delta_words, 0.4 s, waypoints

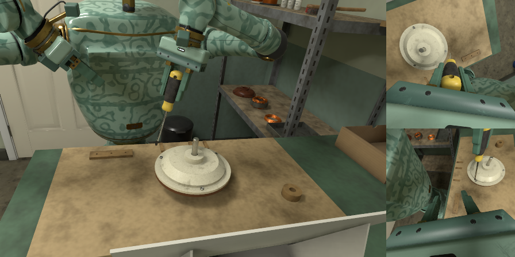R -220 217 610, 58 71 39, 56 0 -83, 50. L -31 236 596, -23 96 -14, -91 -16 38, 33. Base. Camera 471, 4 48 87, 100 -9 0

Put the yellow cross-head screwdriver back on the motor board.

R right 11 L right 4 away 16 tipaway 9 ccw 44 tipleft 14 close 10 B500500500
